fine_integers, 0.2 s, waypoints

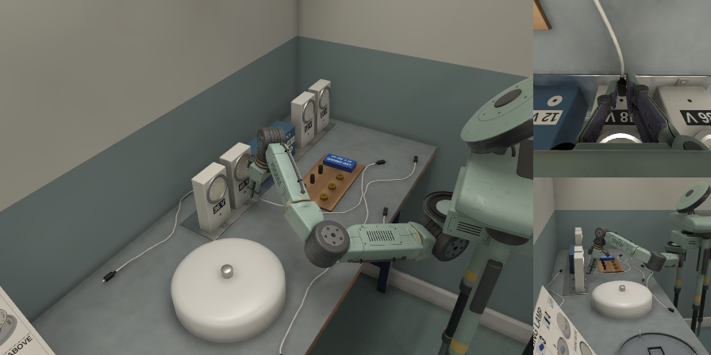R 813 24 65, 30 -3 -95, 10 99 0, 13. Base. Camera 219 994 976, 39 -70 -60, -88 -46 -4
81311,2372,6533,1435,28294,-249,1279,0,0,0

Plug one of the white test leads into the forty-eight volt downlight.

83080,2099,6512,1428,28293,-238,0,0,0,0
